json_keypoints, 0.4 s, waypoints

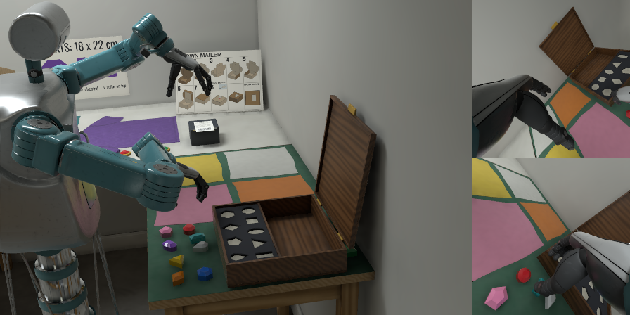R 407 -43 119, 0 0 -100, 97 23 0, 62, tips 15 8 124, 21 85 125, 4 85 125. L 460 119 395, 0 0 -100, -97 24 0, 96, tips 15 12 123, 21 -106 124, 4 -106 125. Base. Camera 233 -1500 899, 20 89 -41, 97 -24 -5
{"right": {"points": [407.4, -42.8, 238.6, 367.0, -52.1, 118.8, 447.1, -33.4, 118.5], "thumb": [15.4, 7.5, 124.3], "index": [21.0, 84.7, 125.4], "middle": [4.2, 84.8, 125.3]}, "left": {"points": [459.3, 119.5, 515.4, 403.5, 133.4, 395.2, 516.0, 105.1, 395.6], "thumb": [15.2, 12.0, 123.1], "index": [21.2, -105.7, 124.2], "middle": [4.1, -106.2, 125.3]}, "base": [0.0, 0.0, 0.000]}

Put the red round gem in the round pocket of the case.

{"right": {"points": [406.0, -36.1, 193.5, 373.5, -43.6, 73.5, 438.0, -28.4, 73.4], "thumb": [15.8, 22.5, 123.3], "index": [21.0, 75.4, 125.0], "middle": [4.2, 79.7, 124.8]}, "left": {"points": [459.4, 119.5, 515.3, 403.5, 133.4, 395.1, 516.0, 105.1, 395.5]}, "base": [-0.1, 0.1, 0.000]}
